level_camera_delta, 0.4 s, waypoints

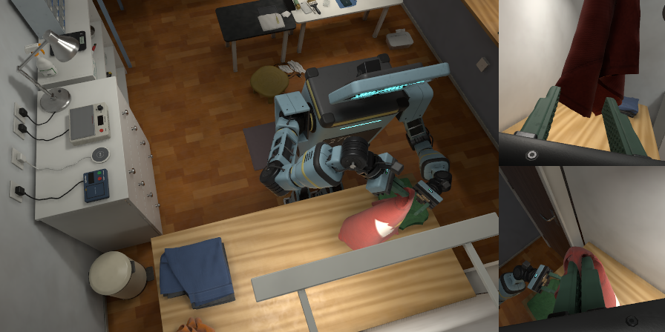R 441 906 357, 79 53 -32, -37 0 -93, 2. L 645 1291 441, -80 -12 -59, -60 6 80, 48. Base. Camera 2414, 0 90 44, 100 1 0

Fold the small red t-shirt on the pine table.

R499499488500522500498 L478499495492489509497 B500500500
